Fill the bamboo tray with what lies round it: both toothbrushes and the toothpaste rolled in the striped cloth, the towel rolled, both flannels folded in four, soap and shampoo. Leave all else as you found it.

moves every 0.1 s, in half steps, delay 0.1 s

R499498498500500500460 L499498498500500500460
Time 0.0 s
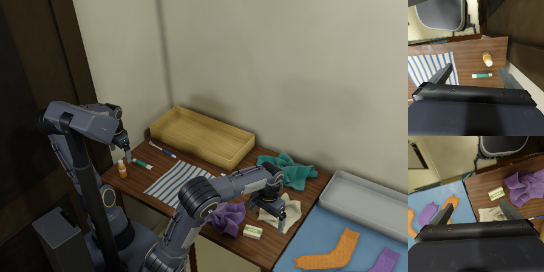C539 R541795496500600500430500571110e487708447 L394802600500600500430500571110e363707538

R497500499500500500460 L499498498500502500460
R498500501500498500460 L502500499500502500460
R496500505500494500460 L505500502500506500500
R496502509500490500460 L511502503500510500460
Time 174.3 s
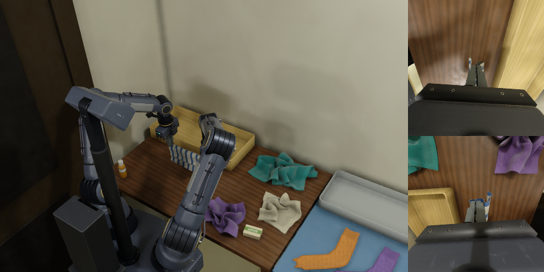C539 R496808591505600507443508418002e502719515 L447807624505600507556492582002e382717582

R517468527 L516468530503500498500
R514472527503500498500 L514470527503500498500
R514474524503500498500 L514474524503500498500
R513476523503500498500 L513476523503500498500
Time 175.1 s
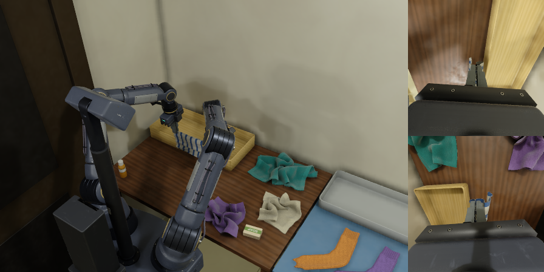C539 R501798602508599510444513418002e501721519 L452797634507599511556487582002e386719585

R501494502 L501496502
R500498500
hold
hold
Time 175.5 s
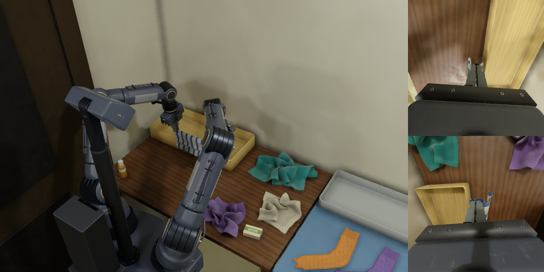C539 R501798602508599510444513418002e501722520 L453797635508599511556486582002e386719585

hold
R501498502502500499500 L501498502
R506498508 L506498508
R513500518502500499500 L511498519502500499500
R517500525502500499500 L517500527
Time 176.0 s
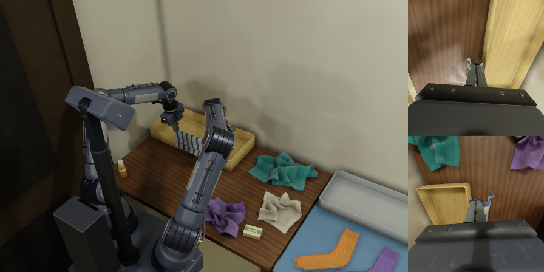C539 R502797603508599511444514418002e501722520 L453797636507599511556487582002e386720586

R521500534503500498500 L521500534503500498500
R525500539505500497500 L523500537
R525502543505500497500 L525500543503502498500
R527502547505500497500 L527500547503502498500
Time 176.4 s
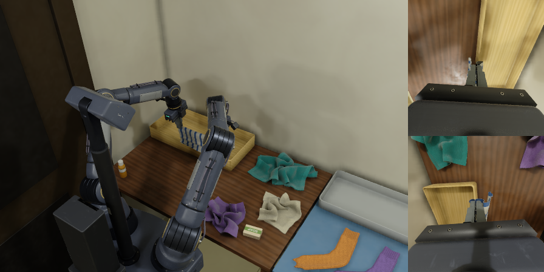C539 R506798610510599513444516419002e501726526 L457797643509599513556485582002e391723590

R529502548505500497500 L529500548504500499500
R529502546505500497500 L527500547504500499500
R527502542 L527502542503500498500
R526502541503500498500 L526502541
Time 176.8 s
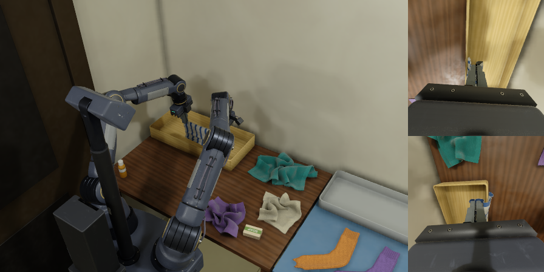C539 R512799621512598515444519419002e501733533 L463798653509599514556483581002e398729595

R521504534 L521502534
R519504528 L518502529502500499500
R517508525502500499500 L514506524
R515516521 L514512520
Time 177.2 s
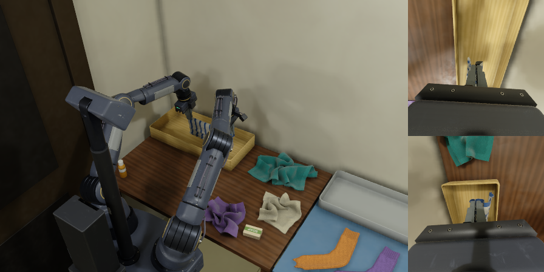C539 R517800629512598517445521419002e500741541 L468799661510598515556482581002e404736599

R513526518 L513522518
R514532517 L514530517
R513536515 L511534516
R512540514 L510538515
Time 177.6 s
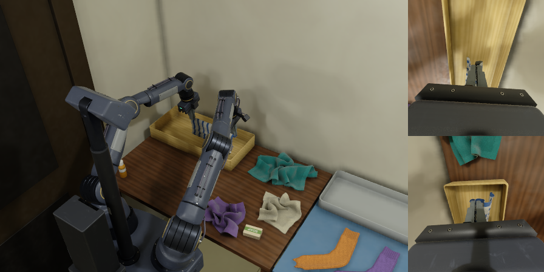C539 R520805633513598517445521419002e499748546 L471803666511598515556481581002e409741601

R509542513 L509540513
R508542512 L507540510
R505538507 L505536507
R504534502 L502532503
